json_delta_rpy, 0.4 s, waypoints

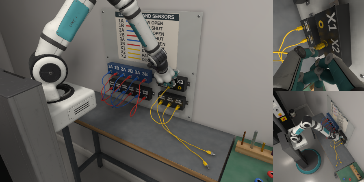R 615 -207 1151, 59 4 -81, 32 -93 19, 21, tips 0 -14 145, -14 4 120, 15 22 108, -8 12 147, 20 7 92. Base. Camera -322 -642 1646, 73 51 -46, 56 -83 -4

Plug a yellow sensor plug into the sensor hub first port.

{"arm": {"position": {"x": -51.8, "y": -58.3, "z": -5.7}, "rotation": {"roll": 0.4, "pitch": -2.9, "yaw": -28.0}, "thumb": {"thumb_x": 0.0, "thumb_y": 0.1, "thumb_z": 0.0}, "index": {"index_x": -1.3, "index_y": 1.0, "index_z": -2.0}, "middle": {"middle_x": 0.0, "middle_y": 0.0, "middle_z": -0.1}, "ring": {"ring_x": 0.3, "ring_y": 0.5, "ring_z": -0.1}, "little": {"little_x": 0.1, "little_y": 0.1, "little_z": 1.6}}, "base": {"forward": 0.2, "left": 0.0, "turn_left": 0.0}}
